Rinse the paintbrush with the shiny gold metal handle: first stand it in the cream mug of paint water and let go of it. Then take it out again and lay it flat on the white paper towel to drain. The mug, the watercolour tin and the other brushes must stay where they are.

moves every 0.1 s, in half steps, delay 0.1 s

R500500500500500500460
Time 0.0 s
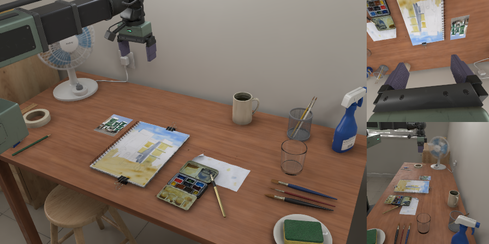C534 R458625532500600500413500549094e442576514

R509500489500498500460
R518500471500494500460
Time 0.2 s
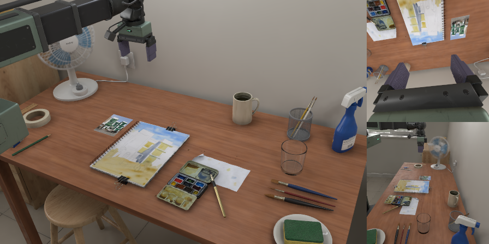C534 R459625531500600500412500548094e442576513

R533500449500488500500
R549500429500484500460
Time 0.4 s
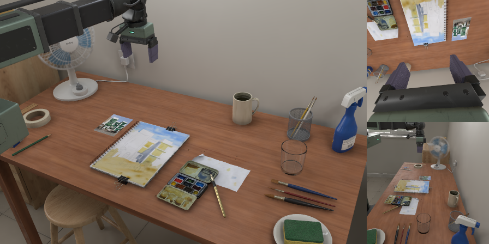C534 R462625526500600500410500544076e445576508

R554500418500482500460
R555500416500482500474
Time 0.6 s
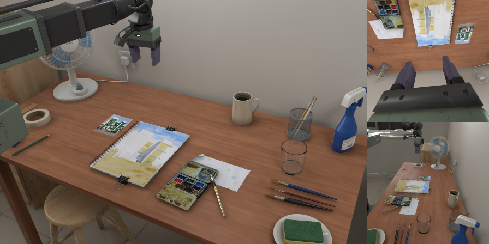C534 R467625519500600500408499540054e447576504

R555500416498482499500
R555500416498482499500
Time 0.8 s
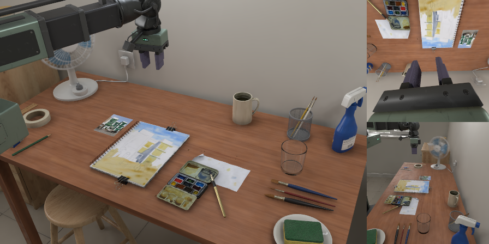C534 R475625508500600500405499531035e455576493

R555500416498482499500
R558500416498482499500
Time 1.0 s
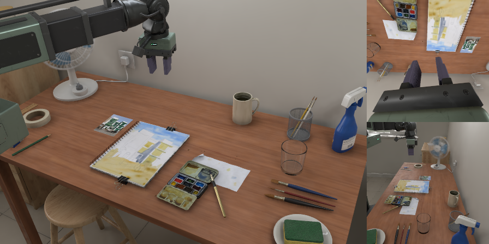C534 R481625498500600500403500524035e460576485

R557500417500482500500
R557500417500482500500
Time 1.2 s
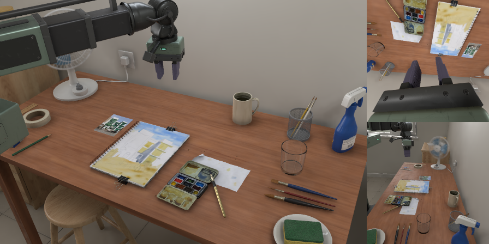C534 R486625491499600500402499519035e463576481

R555500416498482499500
R555500416498482499500
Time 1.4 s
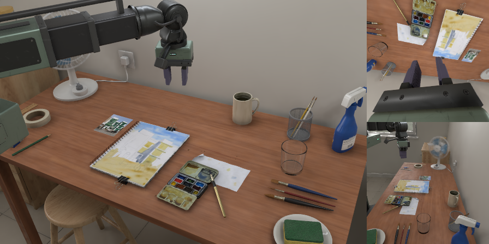C534 R492625482499600501401499512035e468576473

R558500416498482499500
R558500416499480497500
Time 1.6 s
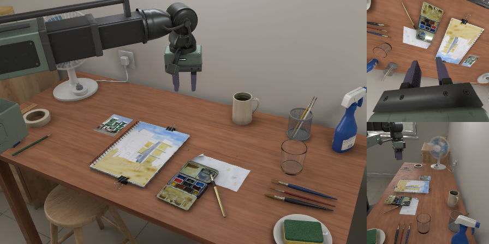C534 R498625473499600500400499505035e473576466

R555500416499480497500
R555500416498480499500
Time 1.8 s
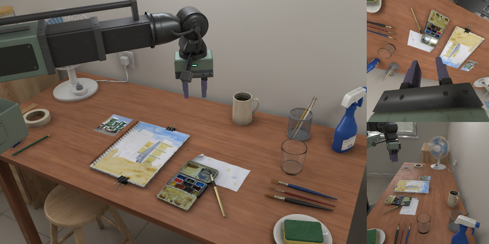C534 R504625463500600501400500497035e479576458

R553500424500482500500
R546500434500484500500
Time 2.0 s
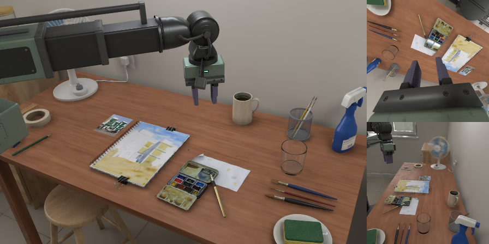C534 R510625454500600501401500490035e484576451

R535500449498486499500
R525500463498490499500
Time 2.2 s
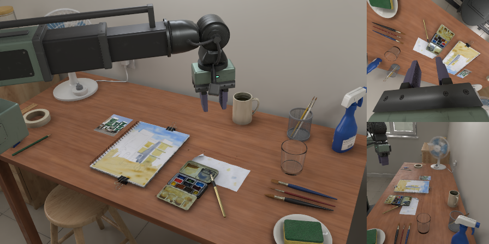C534 R515625447500600501401500484035e489576444

R514500478
hold
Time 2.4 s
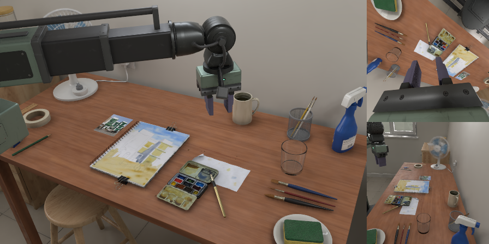C534 R517625444500600500402500481035e492576441

hold
hold
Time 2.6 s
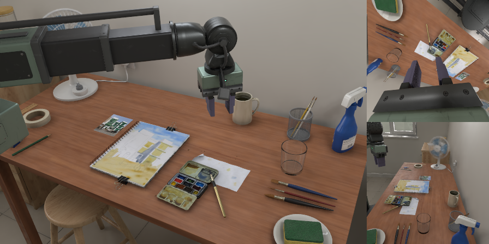C534 R518625443500600500402500481035e493576440

R502500501
hold
R502500501
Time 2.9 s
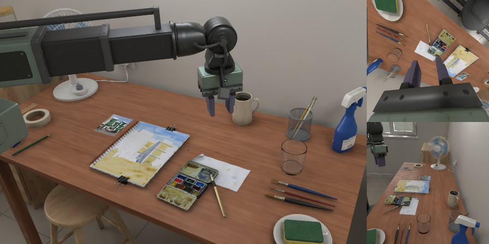C534 R518625443500600500402500481035e493576440

hold
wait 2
R500506500
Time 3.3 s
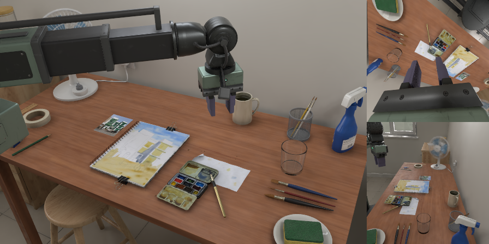C534 R518625443500600500402500481035e493576440

R500514500e502514501
R500522500e500522500
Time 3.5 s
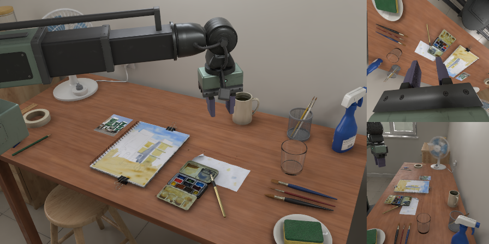C534 R518626443500600500402500481035e493576440

R500530500e500530500
R500538500e502538501
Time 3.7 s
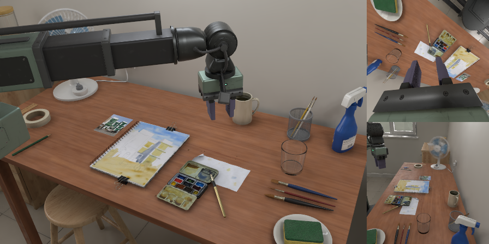C534 R518628443500600500402500481035e493579440

R500546500e502542501
R500554500e502544501
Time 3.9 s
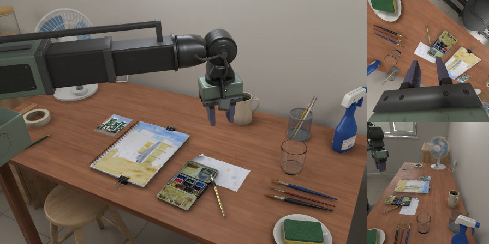C534 R518634443500600500402500481035e493585440

R500556500e502542501
R500556500e502542501
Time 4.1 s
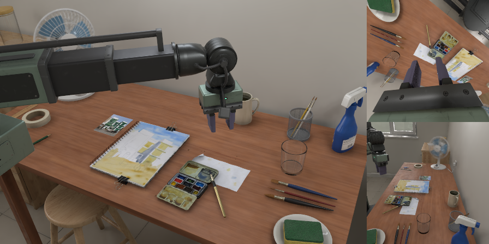C534 R518638443500600500402500481035e493588440

R500556500e502542501
R500556500e502542501
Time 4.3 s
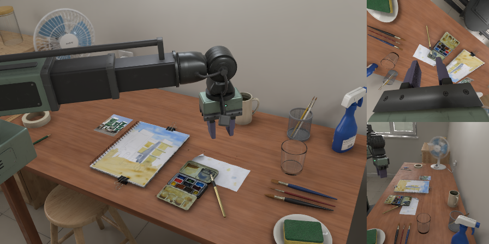C534 R518644443500600500402500481035e493595440

R500554500e502542501
R500554500e502542501
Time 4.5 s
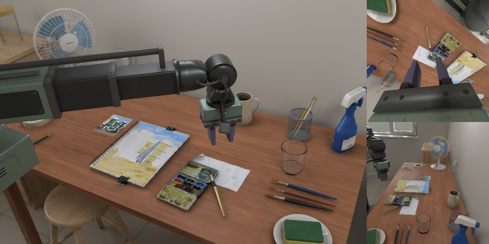C534 R518648443500600500402500481035e493598440

R500558500e502542501
R500558500e502542501
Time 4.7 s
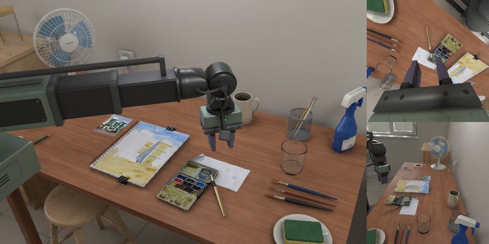C534 R518653443500600500402500481035e493603440

R500558500e502542501
R500558500e502542501
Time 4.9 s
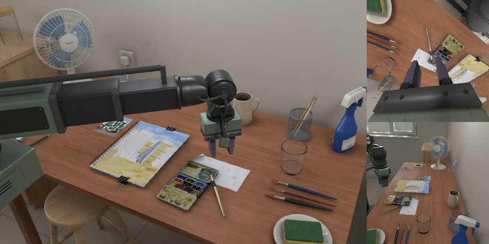C534 R518659443500600500402500481035e493610440

R500558500e502542501
R500556500e502542501
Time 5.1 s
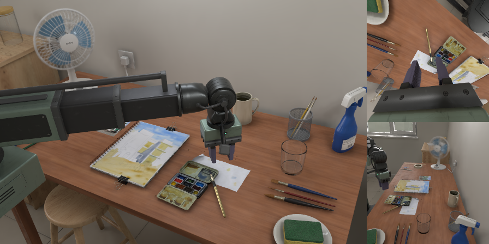C534 R518663443500600500402500481035e493613440

R500556500e502542501
R500556500e502542501
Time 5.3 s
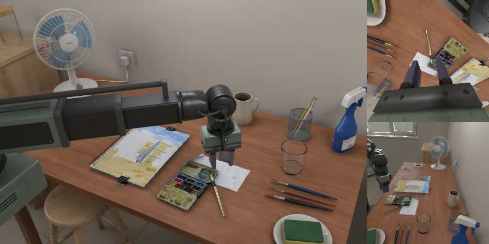C534 R518668443500600500402500481035e493618440

R500558500e502542501
R500556500e502542501
